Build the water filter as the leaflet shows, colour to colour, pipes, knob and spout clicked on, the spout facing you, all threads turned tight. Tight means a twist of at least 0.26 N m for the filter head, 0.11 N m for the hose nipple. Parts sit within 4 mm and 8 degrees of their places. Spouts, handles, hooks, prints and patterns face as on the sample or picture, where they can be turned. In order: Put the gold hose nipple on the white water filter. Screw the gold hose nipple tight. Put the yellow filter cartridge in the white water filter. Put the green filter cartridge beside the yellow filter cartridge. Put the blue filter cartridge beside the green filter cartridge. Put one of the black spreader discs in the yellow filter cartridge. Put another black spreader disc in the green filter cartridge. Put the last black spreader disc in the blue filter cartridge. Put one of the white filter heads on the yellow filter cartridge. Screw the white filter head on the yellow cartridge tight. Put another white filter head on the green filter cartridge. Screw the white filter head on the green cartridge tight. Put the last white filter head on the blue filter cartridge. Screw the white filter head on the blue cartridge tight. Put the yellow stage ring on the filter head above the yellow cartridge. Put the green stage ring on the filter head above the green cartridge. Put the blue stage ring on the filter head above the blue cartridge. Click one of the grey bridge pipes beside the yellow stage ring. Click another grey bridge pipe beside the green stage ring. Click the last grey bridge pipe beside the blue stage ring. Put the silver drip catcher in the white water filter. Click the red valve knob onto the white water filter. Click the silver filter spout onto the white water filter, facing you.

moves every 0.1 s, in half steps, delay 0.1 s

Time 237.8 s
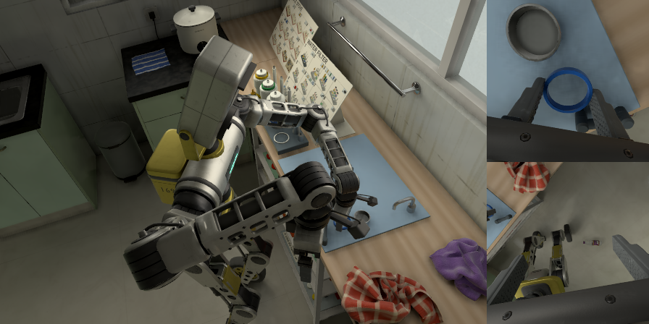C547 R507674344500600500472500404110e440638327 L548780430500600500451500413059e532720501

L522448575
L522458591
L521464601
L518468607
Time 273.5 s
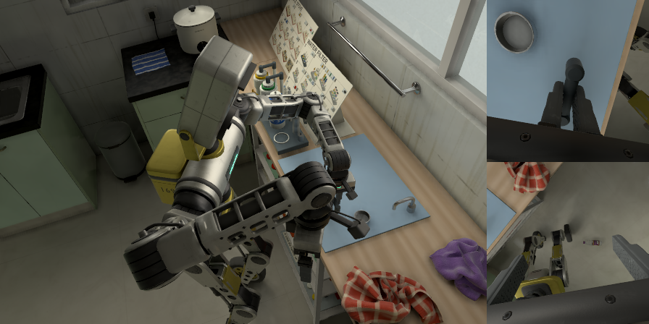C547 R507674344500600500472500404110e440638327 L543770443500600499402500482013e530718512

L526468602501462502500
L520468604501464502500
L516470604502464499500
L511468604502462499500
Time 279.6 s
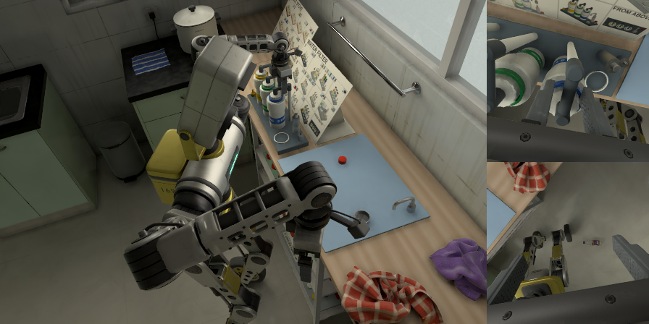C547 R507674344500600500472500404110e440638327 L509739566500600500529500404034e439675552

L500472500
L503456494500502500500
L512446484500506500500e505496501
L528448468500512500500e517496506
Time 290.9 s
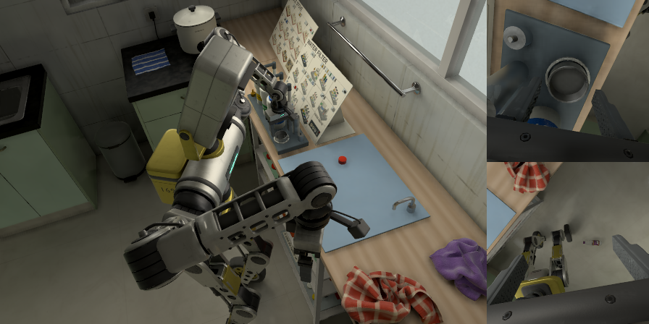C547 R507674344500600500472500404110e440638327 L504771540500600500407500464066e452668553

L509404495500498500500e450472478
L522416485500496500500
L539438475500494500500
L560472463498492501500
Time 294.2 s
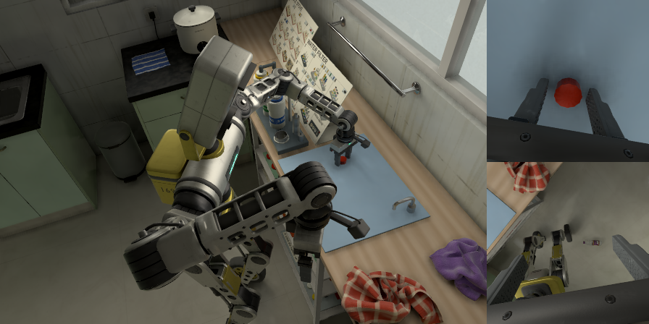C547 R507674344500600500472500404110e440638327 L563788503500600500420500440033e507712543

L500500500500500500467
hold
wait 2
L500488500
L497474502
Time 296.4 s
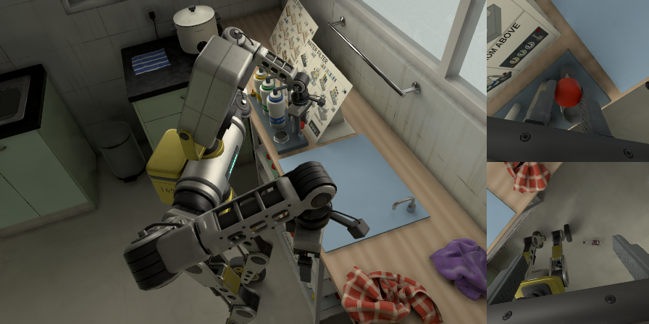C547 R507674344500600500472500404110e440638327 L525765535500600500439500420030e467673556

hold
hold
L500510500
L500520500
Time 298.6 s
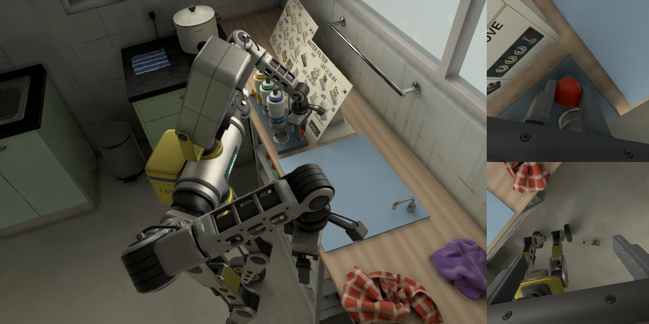C547 R507675343501600501472501404110e440638327 L525775535501600500440501420030e472676557

L500514500
hold
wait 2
L500504500
L500498500
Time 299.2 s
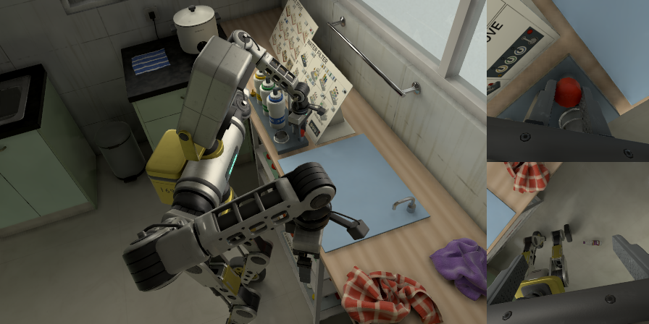C547 R507674344500600500472501404110e440638327 L525775535501600500440500420030e472676557

L500496500
hold
hold
L500496500500500500514
hold
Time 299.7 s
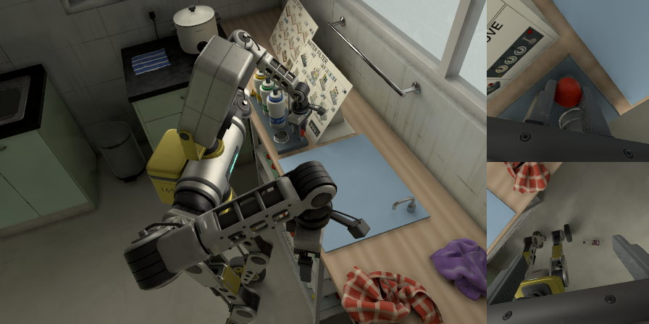C547 R507674344500600500472500404110e440638327 L525775535500600500440500420030e472676556

hold
hold
hold
hold
L500486500
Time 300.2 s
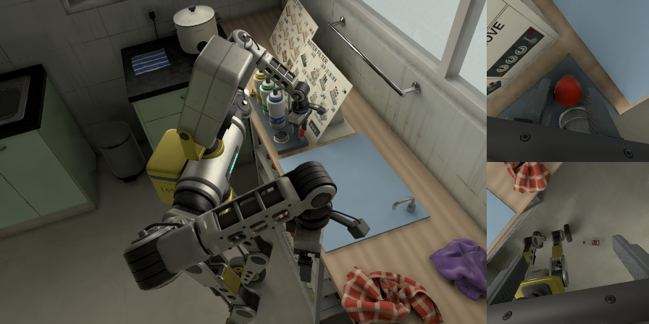C547 R507674344500600500472500404110e440638327 L525775535500600500440500420044e472676556

L500468500
L502446496500498500500
L508432491500496500500e476492498
L525436479500490500500
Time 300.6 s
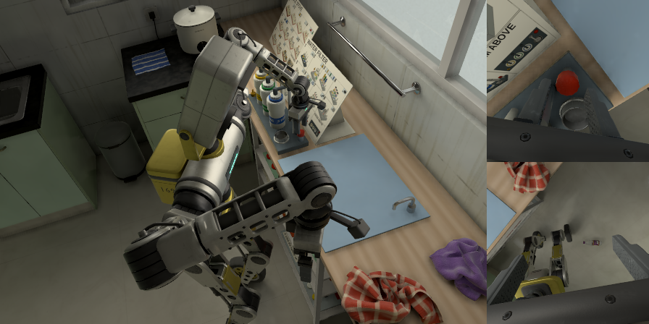C547 R507674344500600500472500404110e440638327 L525764534500600500441500420044e467673556

L543452466498482501500
L563476450498474501500
L578494435500468500500
L584504429500464500500
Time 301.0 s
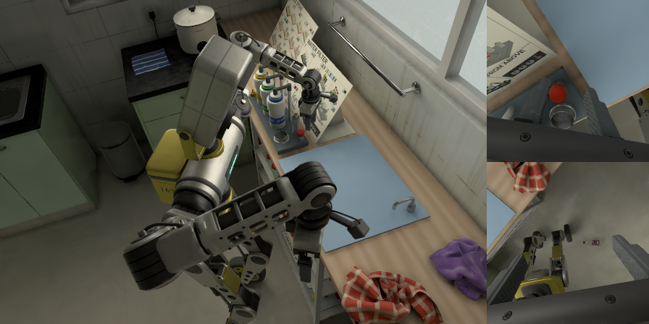C547 R507674344500600500472500404110e440638327 L538757524500600500456500410044e477681557

L585506428500464500500
L585506428500464500500
L585506428500464500500
L580506434500468500500
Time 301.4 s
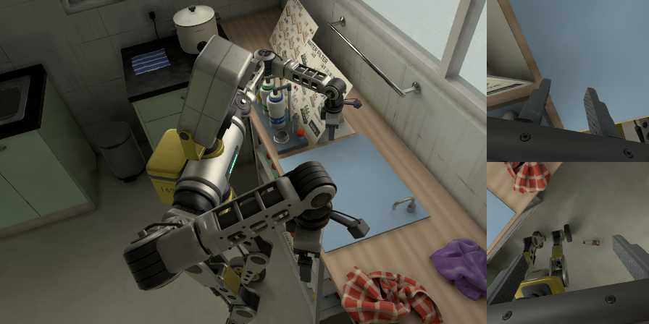C547 R507674344500600500472500404110e440638327 L556758508500600500482500402044e498700550

L568506442500472500500
L551504457502478499500
L532504472501486497500
L515502487
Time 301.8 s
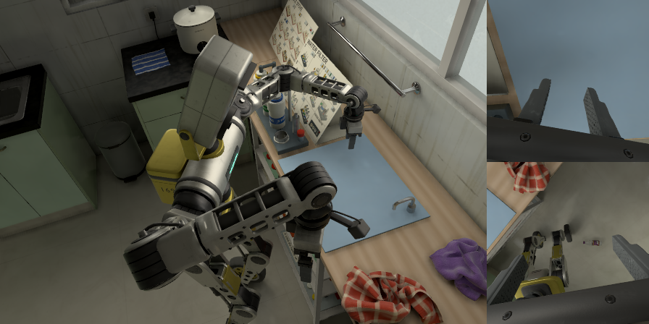C547 R507674344500600500472500404110e440638327 L568759499500600500499500400044e510709541

hold
L500500500500500500500
hold
B500500499
B500500494
B500500484
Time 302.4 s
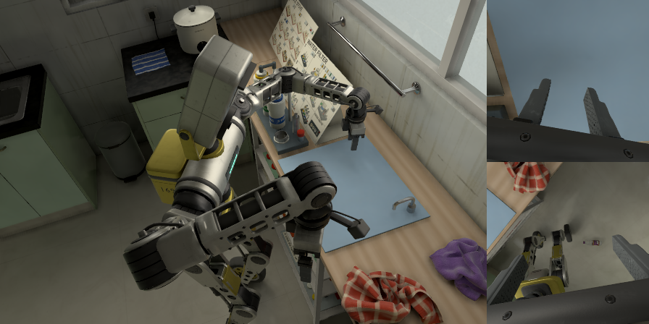C547 R507674344500600500472500404110e440638327 L569759498500600500499500400044e511709541

B500500472
R499500498 L501500497 B500500460
B500500450
R499500498 B500500442
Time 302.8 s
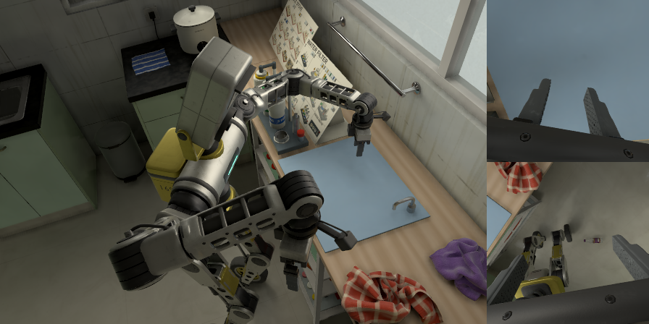C547 R498674337500600500463500407110e427638327 L574760485500600500489500401044e523709531

R497500499 L499500498 B500500435
B500500429
B500500425
B500500423
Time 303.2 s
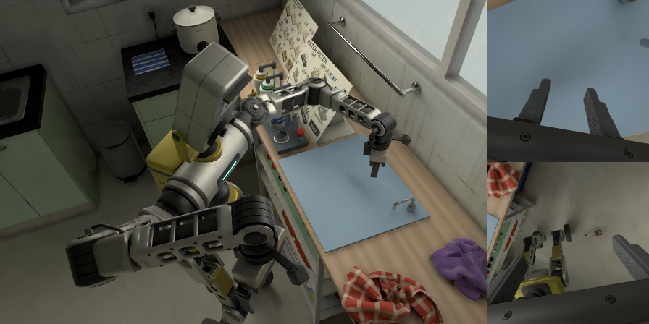C547 R477674327500600500445500417110e404638332 L582760456500600500470500405044e542709511

L502500499 B500500422
B500500424
B500500427
R500500500 B500500432
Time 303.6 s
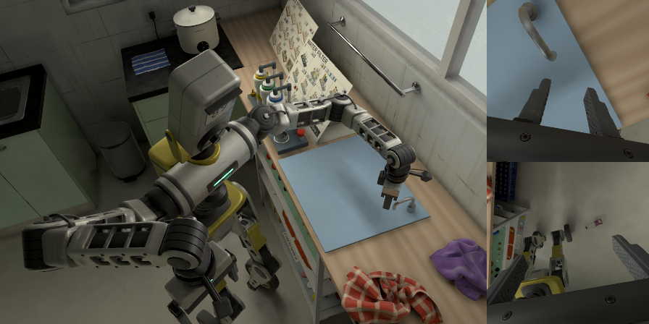C547 R454674321501600500429501430110e387638339 L583760426500600500451500413044e553709491

L498500501 B500500439
B500500448
L501500502 B500500457
B500500467
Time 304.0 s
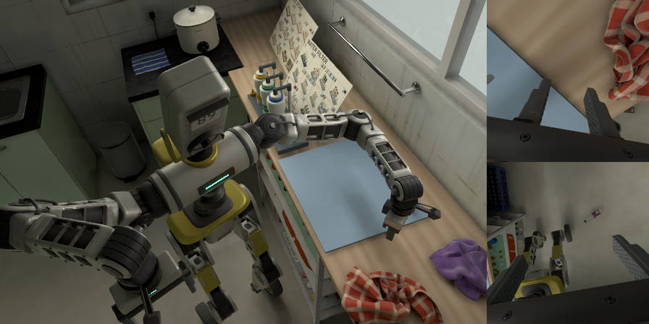C547 R431674320501600500416501446110e367638353 L578760396500600500434500425044e563709465

R502500499 L501500502 B500500478
B500500490
R503500501 L502500503 B507500498
B521500501
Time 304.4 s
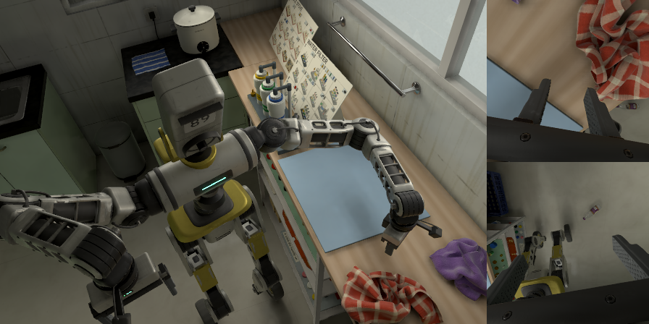C547 R424674321501600500413501451110e365638355 L576759389500600500430500429044e565709459

B534500501
L501504495 B538500500
B530500500
B514500501
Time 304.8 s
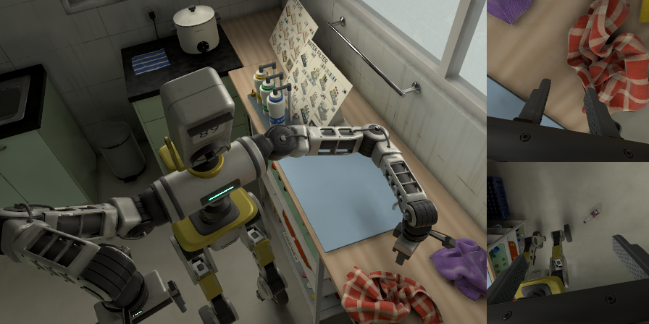C547 R432675308500600500413500450110e372638342 L583760377500600500430500429044e572709447

B502500506
B498500517
B498500531
R505502497 B499500544
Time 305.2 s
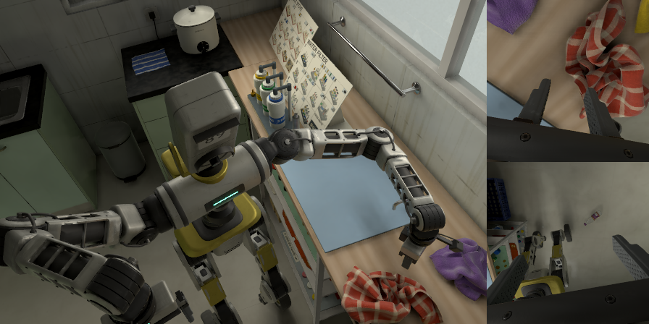C547 R436674307501600500415501447110e376638338 L585759381500600500433500426044e570709453

L501502502 B500500554
L500500504 B501500562
B500500569
R502500499 B500500574
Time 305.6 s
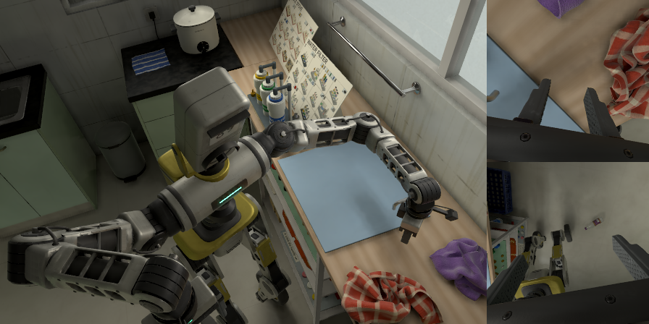C547 R456674307500600500425500434110e393638327 L590760405500600500446500416044e562709476

B500500576
R501500502 B500500575
B500500573
B500500568
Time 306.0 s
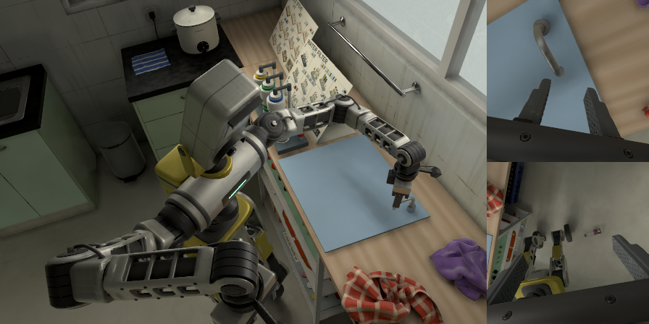C547 R482674313500600500442500418110e415638318 L590760439500600500467500406044e547709501

B500500561
B500500552
R499500498 B500500542
B500500530
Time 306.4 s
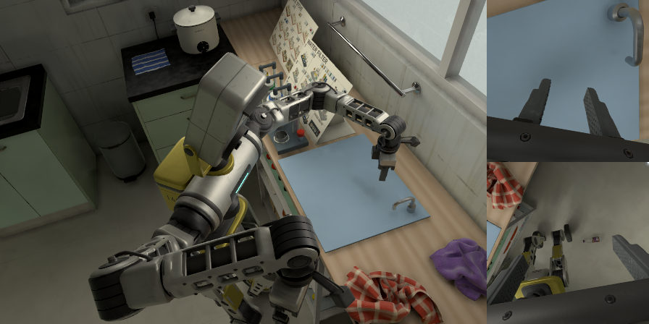C547 R501674321500600500457500409110e433638314 L584760464500600500484500401044e532709516

R497500499 L501500497 B500500518
hold
R498500497 L501500497
hold
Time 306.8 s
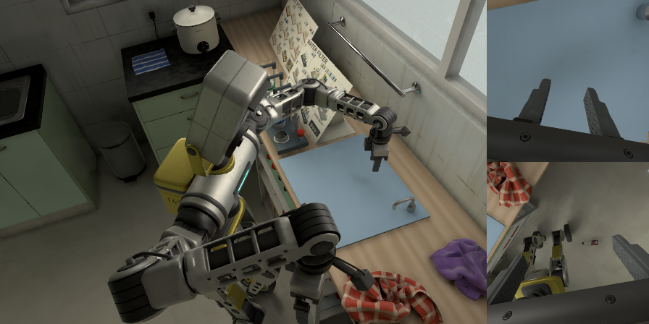C547 R505674324500600500462500408110e436638314 L582760470500600500489500401044e529709519

R500500500
hold
hold
hold
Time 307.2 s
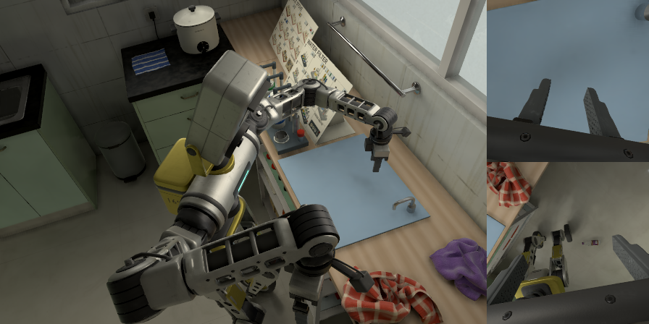C547 R505674323500600500462500408110e436638314 L582760470500600500488500401044e530709519

L511500487500496500500
L524502473500490500500
L542502453500482500500
L555502436500476500494
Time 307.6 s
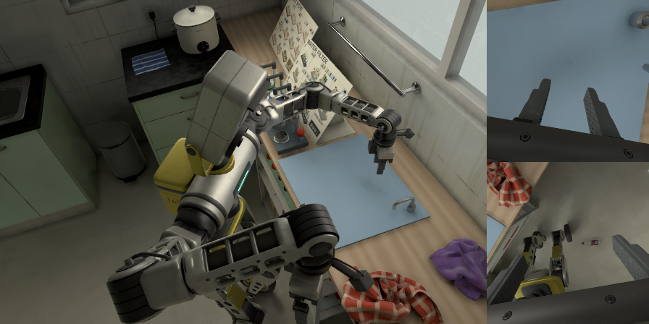C547 R505674323500600500462500408110e436638314 L587760464500600500496500400044e534711512

L565504424500472500500
L570504421500470500500
L569502424500470500500
L561502430501472497500
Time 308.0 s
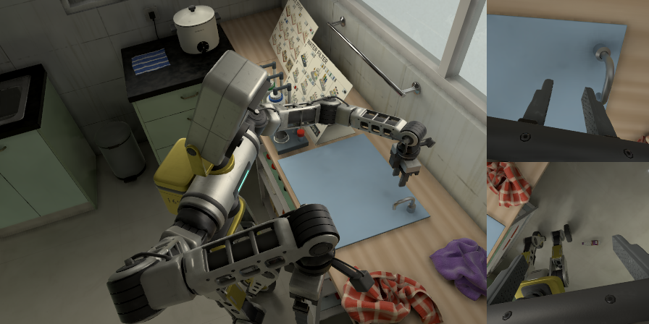C547 R505674323500600500462500408110e436638314 L602761447499600500518500402038e546714491

L547502445501480497500
L532500463499486498500
L516500484
hold
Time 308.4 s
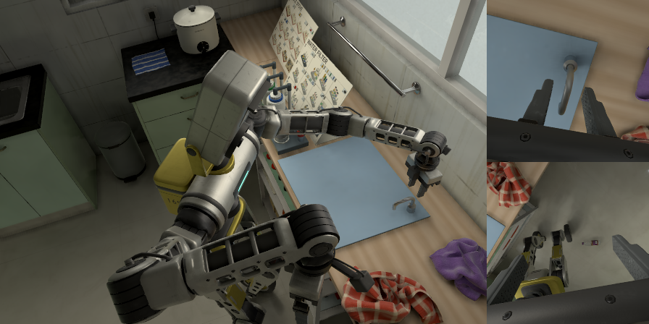C547 R505674323500600500462500408110e436638314 L609761439500600500529500404038e549712478

hold
hold
L502510499
L502524499
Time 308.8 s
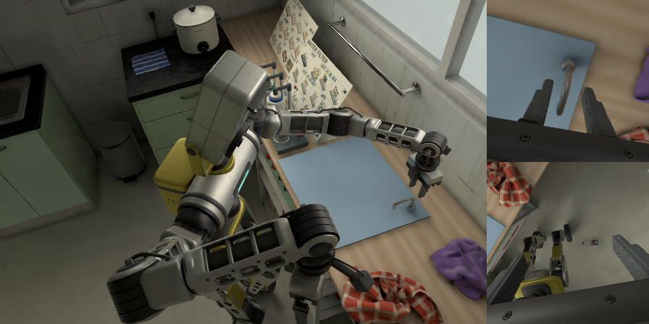C547 R505674323500600500462500408110e436638314 L609761439500600500529500404038e549712478

L502544499500502500500
L500558500
L500564500
L503560501
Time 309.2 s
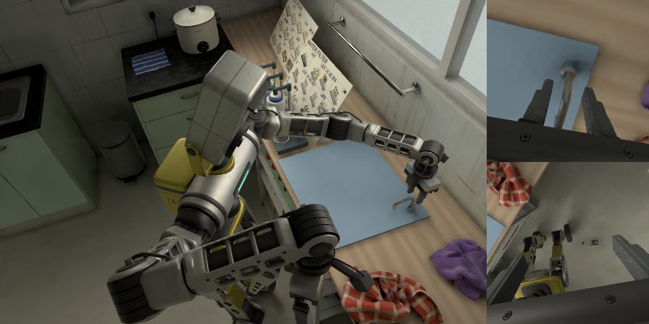C547 R505674323500600500462500408110e436638314 L609773439500600500528500404038e548716477

L503546501
L502530499
L500514500
L500504500
